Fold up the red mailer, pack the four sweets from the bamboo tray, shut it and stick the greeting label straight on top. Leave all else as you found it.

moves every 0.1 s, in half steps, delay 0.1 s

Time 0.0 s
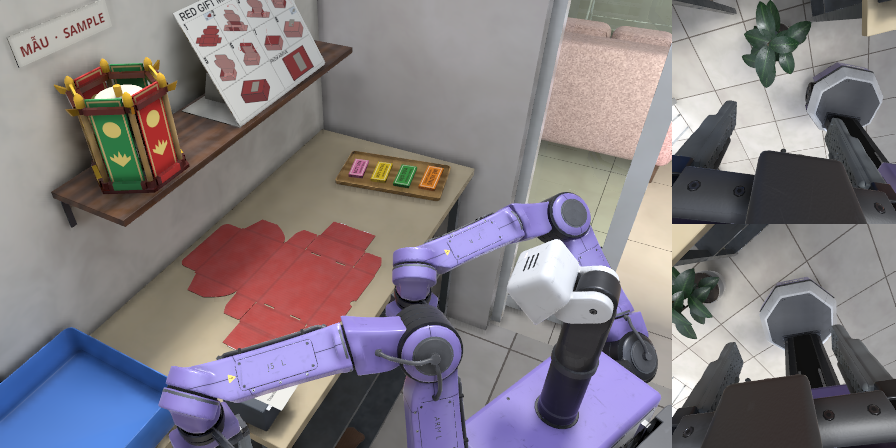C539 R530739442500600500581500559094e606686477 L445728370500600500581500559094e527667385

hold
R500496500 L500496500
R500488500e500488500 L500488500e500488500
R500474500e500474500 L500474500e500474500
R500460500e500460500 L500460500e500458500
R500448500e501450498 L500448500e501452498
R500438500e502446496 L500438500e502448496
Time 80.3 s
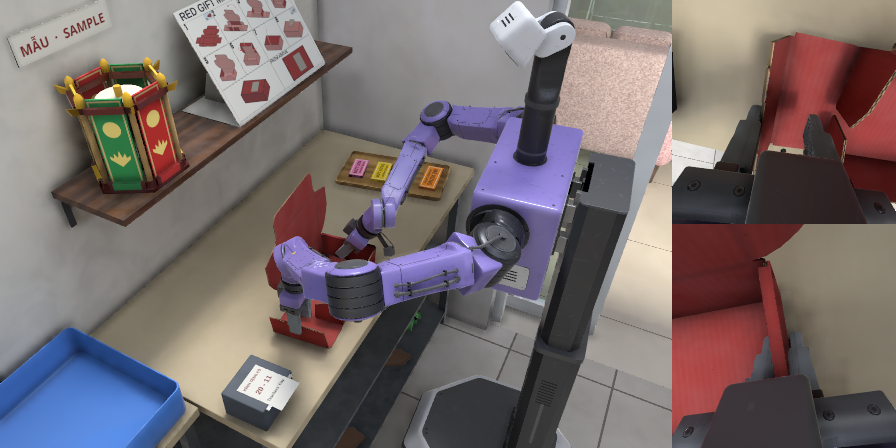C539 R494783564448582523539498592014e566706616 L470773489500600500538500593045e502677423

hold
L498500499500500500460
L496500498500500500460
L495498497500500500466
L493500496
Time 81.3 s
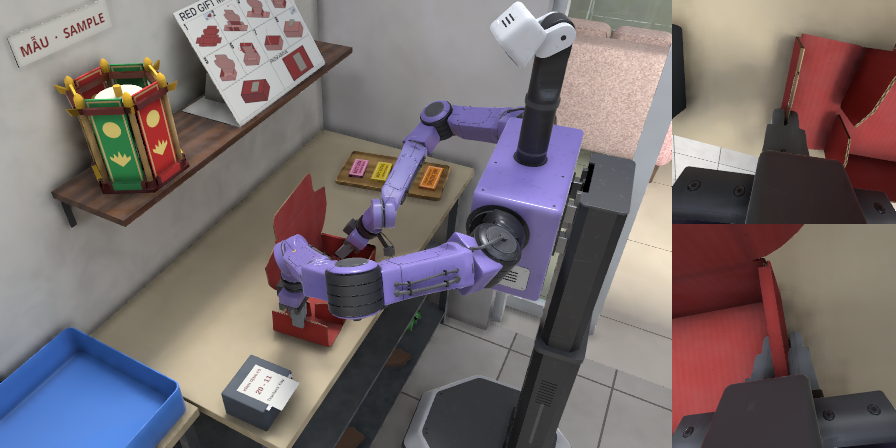C539 R494783564448582524539498592014e566706616 L469771488498600495538505592002e502676423

L515456543462500515500e479450597
L518454554461500516500e484450615
L521456562462500515500e492452625
L523460567466500515500e499462624
L524468570473502514500
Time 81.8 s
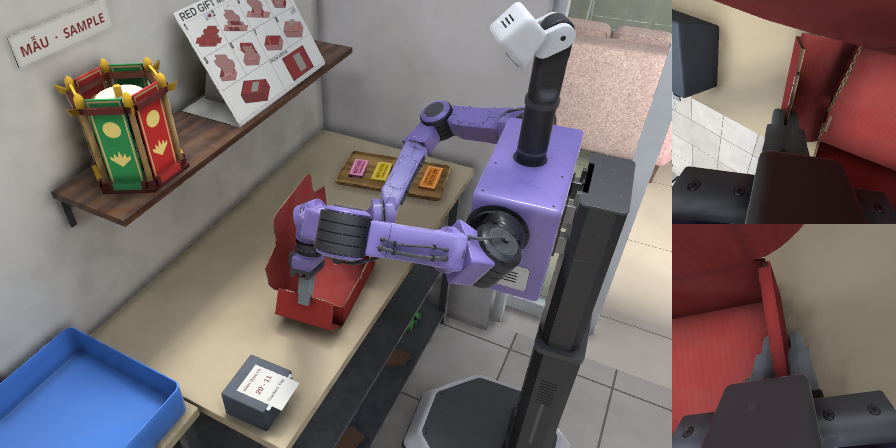C539 R494782564448582524539498592014e566706616 L473761497486592464535539585002e498665446

L523476567480502510500
L518482558487502509500
L512490539493502505500
hold
hold
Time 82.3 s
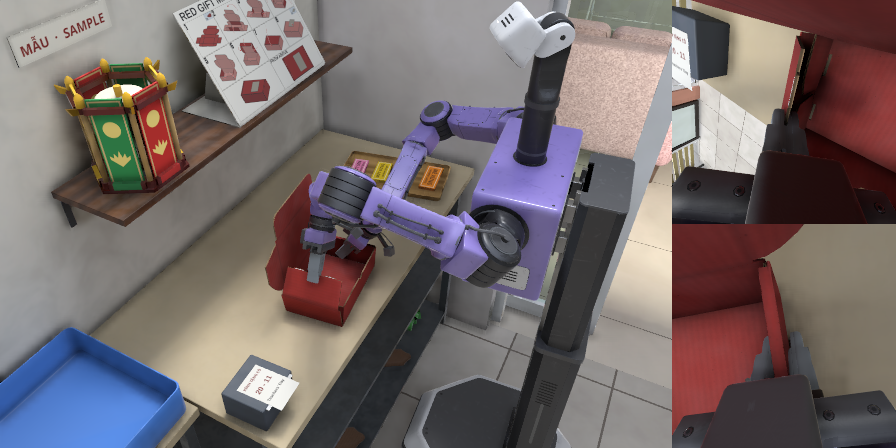C539 R494782564448582523539498592014e566706616 L478756508481585451532553579002e500661468

hold
L496500503501502503540
L496500503501502503540
L496500503501502503534
hold
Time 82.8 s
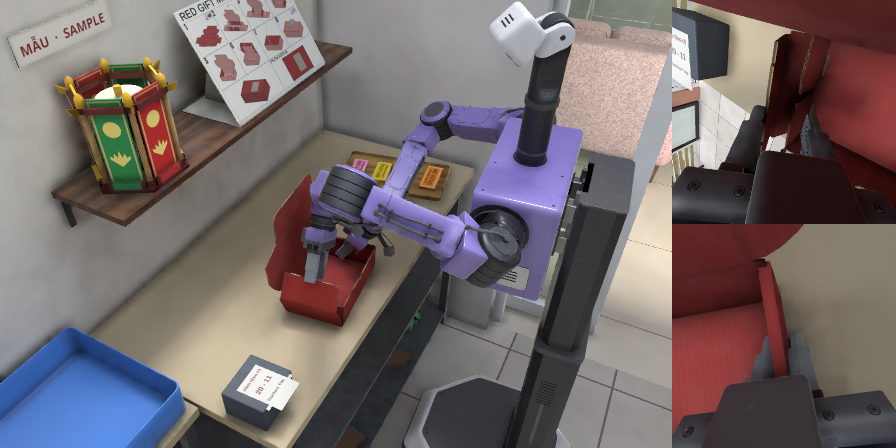C539 R494782564448582523539498592014e566706616 L478756509480585451532553579043e500660469

L496502498
L491498487512500495500
L485494472526500488500e489502408
L475490450545500482500e492512344
L469486431556500476500e506528302
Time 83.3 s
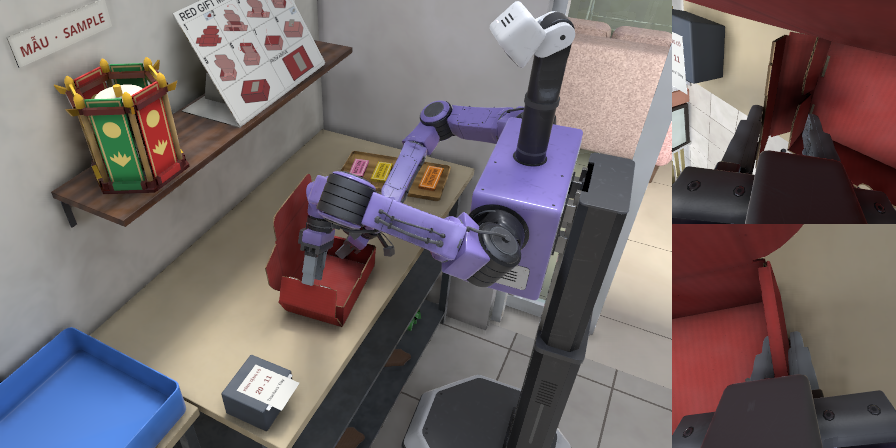C539 R494782564448582523539498592014e566706616 L477755506483590459534544583044e499660462

L461482412559500475500e527550282
L454480397559500475500
L454490390559500475500
L454504393562500474500
L462534410565500472500
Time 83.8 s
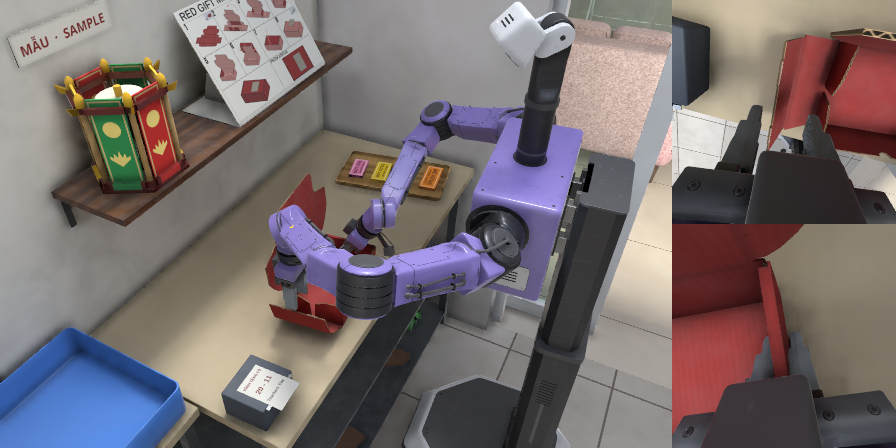C539 R494782564448582523538498592014e566706616 L468751486501600503539497592044e506671418

L470562434565500472500
L487594476565500472500
L505610518561500476500
L520606559553498479500
L530586584544498484500
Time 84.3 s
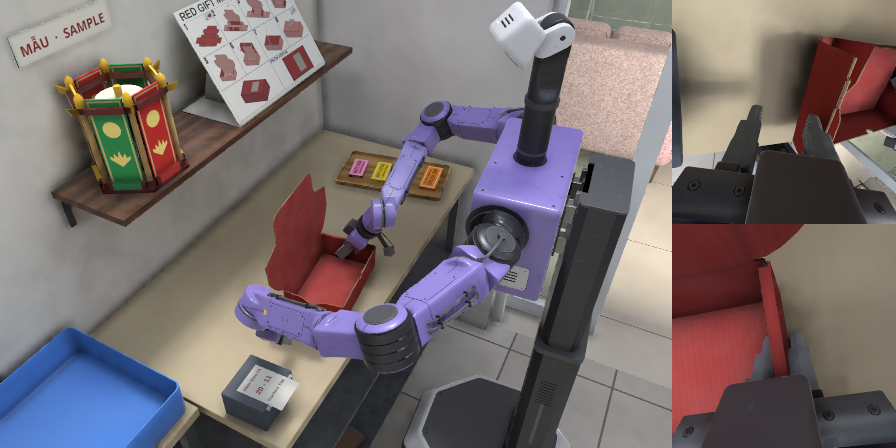C539 R494782564448582523538498592014e566706616 L465767478521584550532446578044e515686404

L534550590532500489500
L532518585520500492500e481520526
L528486574508500497500
L528472570497500501500
L528474570487502505500
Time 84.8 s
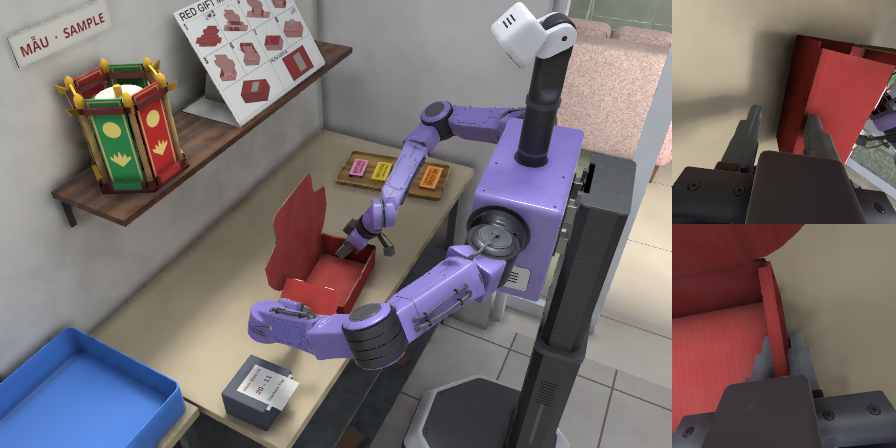C539 R494782564448582523538498592014e566706616 L471772494526571565527430566045e509690409

L527478567479502506500
L526484562471502508500
L522488555467502513500
L516498541464500514500
L511506528463500515500
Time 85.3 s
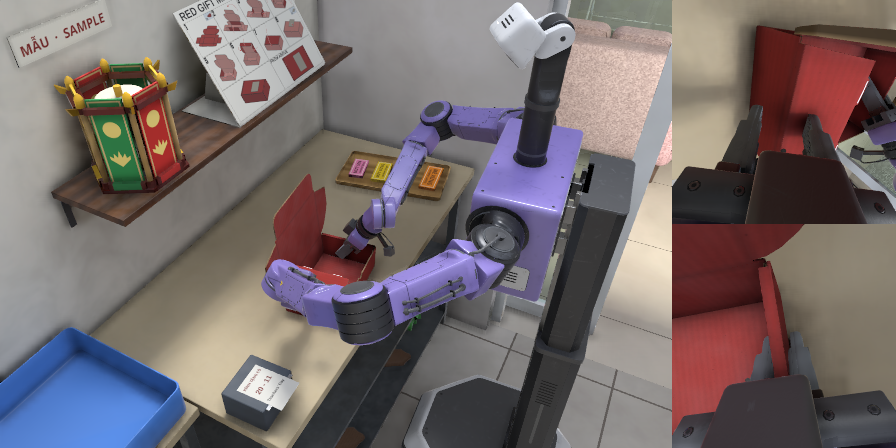C539 R494782564448582523538498592014e566706616 L477768507521583552532444577044e505683415

L504510515466500515500e478452558
L502512510469500514500e483458554
L497514505472498520500e487460549
L496518505477496529500
L493518505480494537500
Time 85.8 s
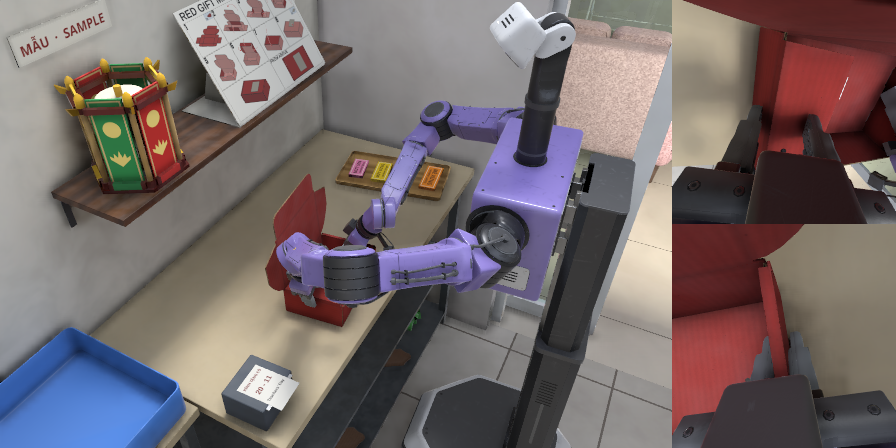C539 R494782564448582523538498592014e566706616 L478770509509595531536468588044e501673427

L493518505482494540500
L489518504486494542500
L487520505490494544500e502452579
L483524503496496545500
L481524506500498545500
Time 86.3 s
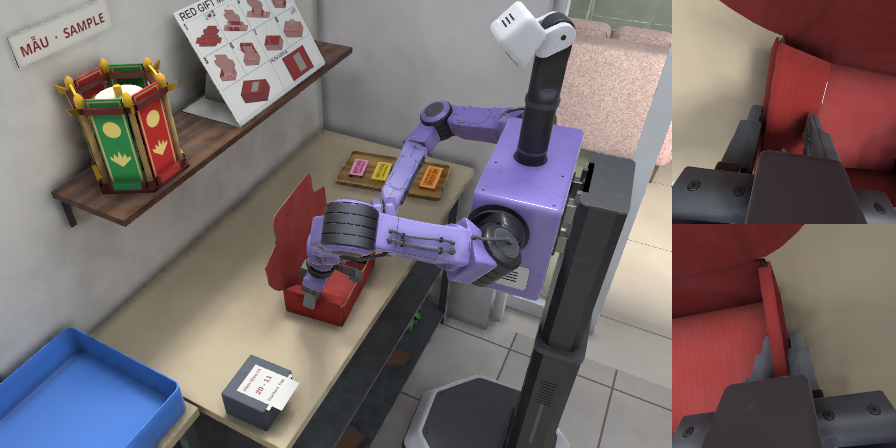C539 R494782564448582523539498592014e566706616 L476773510477595519538490592044e500660442

L479526507505498545500
L479524507507498544500
L476526499507498535500
L478524489506498525500
L484520488502498514500
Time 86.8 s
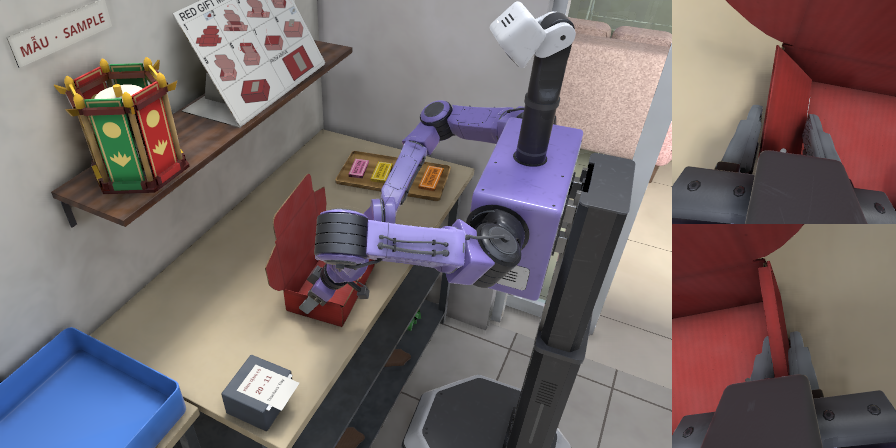C539 R494782564448582523538498592014e566706616 L473778511450584522539499592044e497667445

hold
L493506496
hold
hold
L492504494496500503468
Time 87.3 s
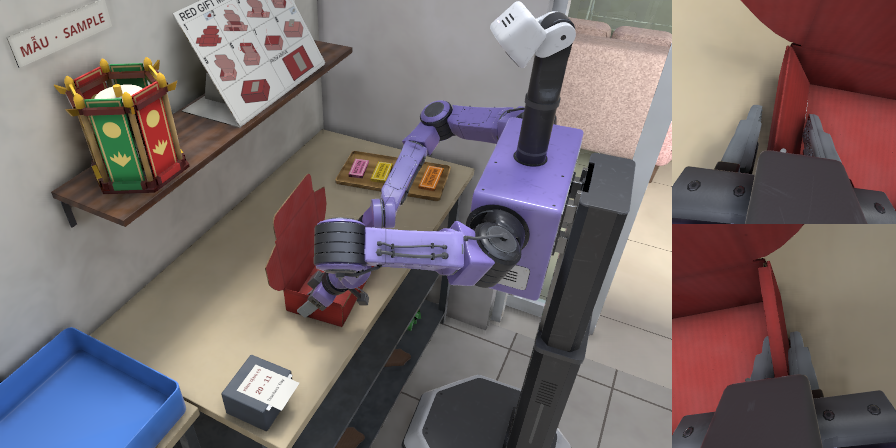C539 R494782564448582523538498592014e566706616 L472780510446581523538500592045e496671444

L490504488494500504500
L489504486491500505500
L495504493489500504500
L494510495
L494520495495498502495
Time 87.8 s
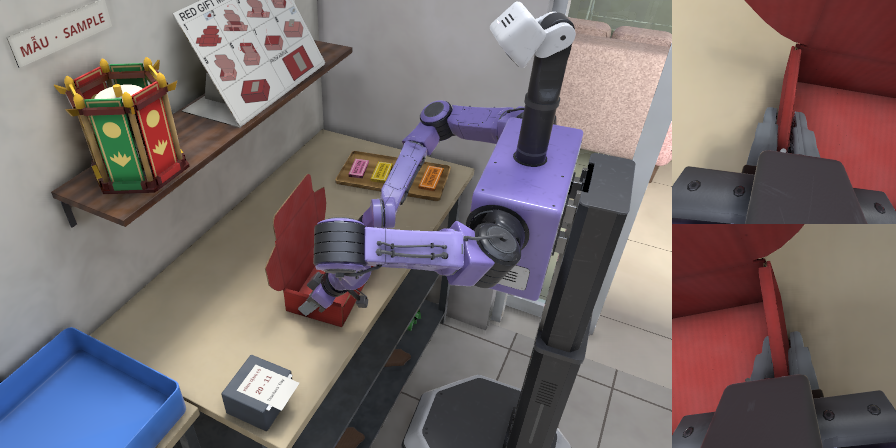C539 R494782563448582523538498592014e566706616 L471780508445581521539503592016e496671444

L494528495
L495534497
L495538497
L495540497
L495540497
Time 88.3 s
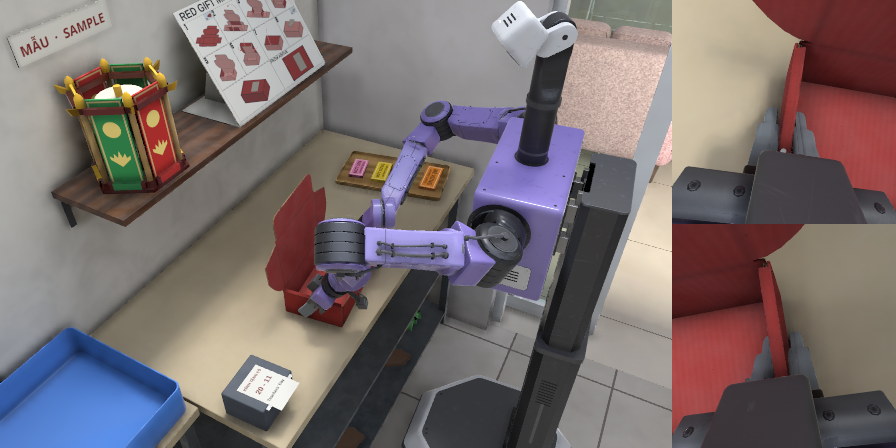C539 R494782563448582523538498592014e565706615 L471782508445581519538504593015e496672445

L494538499
hold
hold
R496514503503500504540 L493532501499502506526
R496514503503500504540 L493530501
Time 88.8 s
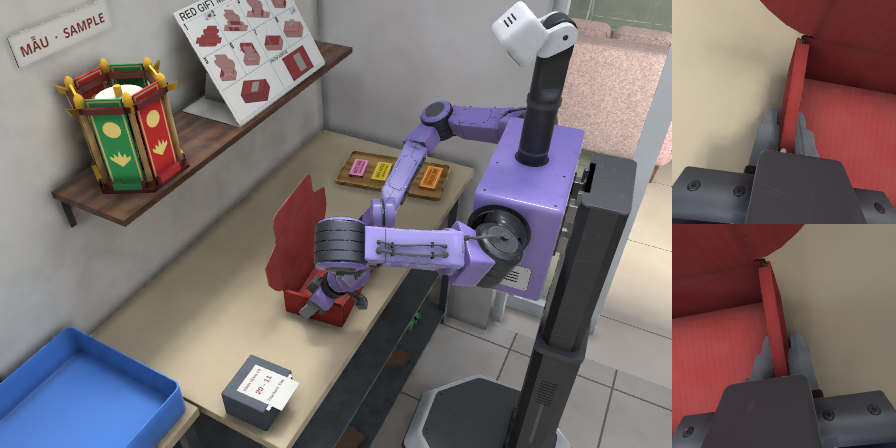C539 R494782563448582523538498592014e566706615 L471783508446582519538503593014e496672446

R496510503503500504540 L493524501
R499492502504500502515 L493504501501500507500
R504468500501498498500 L499480502504498506500
R525436490496498494500 L519446494503498499500e518456478
R548410484492500489500 L543414485501496489500e534422463
